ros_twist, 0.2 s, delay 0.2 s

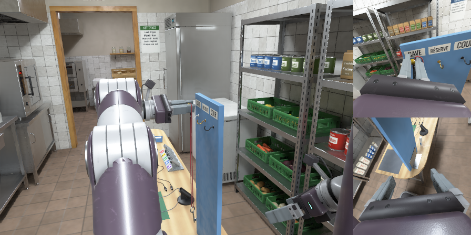R 313 -191 304, 63 40 -67, 47 -88 -9, 94. L 592 -13 532, 6 -100 0, -93 -5 -38, 13. Base. Camera -184 170 724, 95 -17 -28, -18 -98 -3

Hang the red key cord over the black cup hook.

right_twist: {linear: {x: 0.002, y: 0.003, z: 0.000}, angular: {x: 0.00, y: 0.00, z: 0.00}}
right_gripper: {position: 0.094}
left_twist: {linear: {x: -0.136, y: 0.006, z: -0.002}, angular: {x: 0.00, y: 0.00, z: 0.00}}
left_gripper: {position: 0.008}
cmd_vel: {linear: {x: 0.000, y: 0.000}, angular: {z: 0.00}}
